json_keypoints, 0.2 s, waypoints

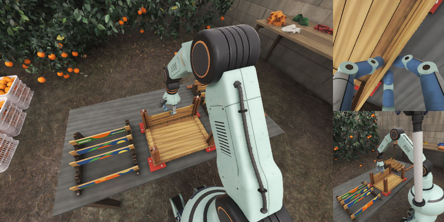R 493 6 105, -8 2 -100, 100 1 -8, 19, tips 0 -17 147, 15 9 146, -15 9 147. Base. Head -18 52. Camera 44 186 721, 59 -20 -79, -32 -95 0
{"arm": {"points": [503.3, 3.6, 224.8, 474.1, 6.1, 106.8, 512.8, 6.4, 103.7], "thumb": [0.0, -17.3, 146.5], "index": [15.4, 8.6, 146.4], "middle": [-15.1, 8.8, 146.7]}, "base": [0.0, 0.0, 0.000], "head": [-0.322, 0.905]}

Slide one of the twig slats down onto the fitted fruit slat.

{"arm": {"points": [503.3, 3.8, 245.3, 468.4, 5.7, 127.8, 518.6, 6.8, 123.7], "thumb": [0.0, -24.3, 146.5], "index": [20.3, 11.6, 146.4], "middle": [-21.2, 11.8, 146.7]}, "base": [0.0, -0.1, 0.000], "head": [-0.321, 0.905]}
